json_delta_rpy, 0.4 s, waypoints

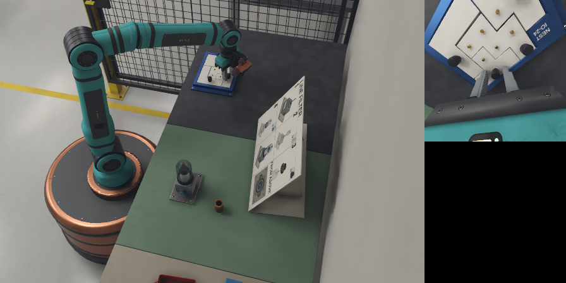R 519 360 890, 0 0 -100, 49 87 0, 32. Base. Camera 899 -1000 2285, -20 57 -80, 96 28 -4

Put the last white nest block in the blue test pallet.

{"arm": {"position": {"x": 0.1, "y": 0.7, "z": 18.0}, "rotation": {"roll": 0.4, "pitch": -0.2, "yaw": 0.0}, "grip": 0.54}, "base": {"forward": 0.0, "left": 0.1, "turn_left": 0.0}}
